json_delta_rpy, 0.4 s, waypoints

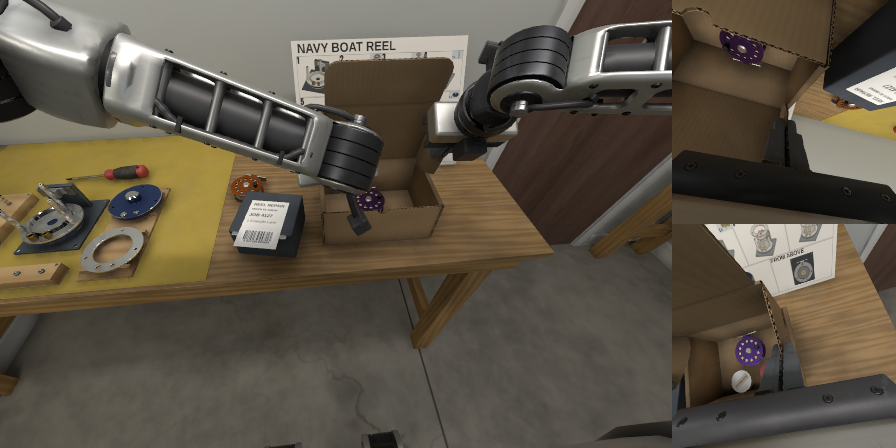R 502 -229 182, 58 -3 -82, -6 -100 -1, 2. L 502 -34 159, 77 4 -64, -7 100 -2, 2. Base. Head -6 49. Camera 117 -8 457, 65 -7 -76, -10 -99 0

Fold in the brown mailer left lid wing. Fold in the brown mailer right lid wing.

{"right": {"position": {"x": -19.4, "y": -1.0, "z": -28.0}, "rotation": {"roll": -0.3, "pitch": -14.1, "yaw": 1.1}, "grip": 0.00}, "left": {"position": {"x": -11.9, "y": 1.0, "z": -28.0}, "rotation": {"roll": 1.0, "pitch": -14.5, "yaw": -0.9}, "grip": 0.00}, "base": {"forward": 0.1, "left": 0.0, "turn_left": 0.0}, "head": {"pan": -0.1, "tilt": -0.1}}
